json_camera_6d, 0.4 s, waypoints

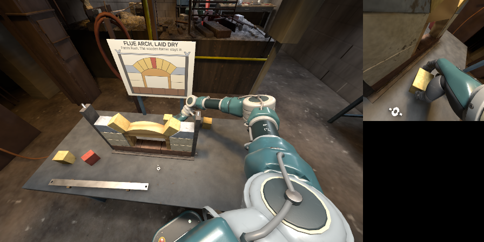R -23 74 768, 3 78 62, -98 14 -13, 54, tips 15 12 124, 24 81 126, 6 81 125, -10 40 66, -21 39 60. Base. Camera 683, 0 -66 -75
{"arm": {"position": [-0.023, 0.074, 0.768], "rotation": [0.190, 0.608, -0.771, -0.981, 0.145, -0.127], "gripper": 0.054, "thumb": [0.015, 0.012, 0.124], "index": [0.024, 0.081, 0.126], "middle": [0.006, 0.081, 0.125], "ring": [-0.010, 0.040, 0.066], "little": [-0.021, 0.039, 0.060]}, "base": [0.000, 0.000, 0.000]}

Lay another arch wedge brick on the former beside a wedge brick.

{"arm": {"position": [-0.023, 0.073, 0.768], "rotation": [0.189, 0.608, -0.771, -0.981, 0.144, -0.127], "gripper": 0.036, "thumb": [0.018, 0.054, 0.112], "index": [0.022, 0.058, 0.120], "middle": [0.005, 0.059, 0.119], "ring": [-0.010, 0.040, 0.061], "little": [-0.020, 0.040, 0.056]}, "base": [0.000, 0.000, 0.000]}
